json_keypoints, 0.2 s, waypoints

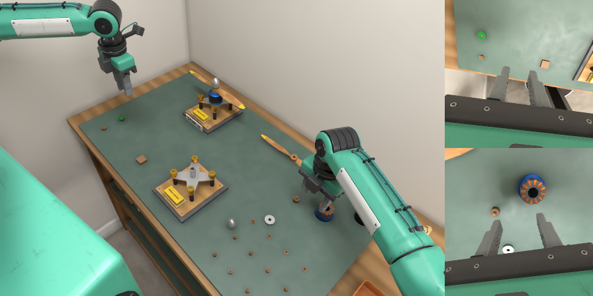R 611 -235 84, -1 0 -100, -27 -96 0, 54. L 520 358 216, 0 0 -100, -15 -99 0, 29. Base. Camera 109 -305 769, 54 40 -74, 61 -79 1
{"right": {"points": [612.3, -235.4, 203.6, 620.9, -199.7, 83.5, 601.3, -270.5, 83.6]}, "left": {"points": [520.0, 357.4, 336.1, 516.4, 333.3, 216.1, 524.0, 381.8, 216.2]}, "base": [0.0, 0.0, 0.000]}

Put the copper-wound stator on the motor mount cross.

{"right": {"points": [631.2, -266.3, 191.6, 637.8, -230.5, 71.5, 623.8, -302.7, 71.7]}, "left": {"points": [520.2, 357.3, 336.3, 516.5, 333.2, 216.3, 524.1, 381.7, 216.3]}, "base": [0.0, -0.1, 0.000]}
